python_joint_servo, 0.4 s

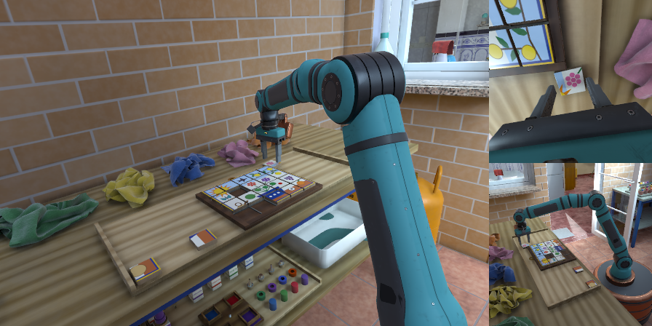R joints 20 22 83 0 75 59, 824 -270 50, 0 0 -100, 98 20 0, 58. Camera -20 380 457, 79 -49 -37, -55 -83 -9
arm.servo_j([0.341, 0.383, 1.445, 0.002, 1.309, 1.028])
arm.gripper.move(0.058)

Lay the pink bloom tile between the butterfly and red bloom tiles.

arm.servo_j([0.340, 0.386, 1.454, 0.001, 1.296, 1.030])
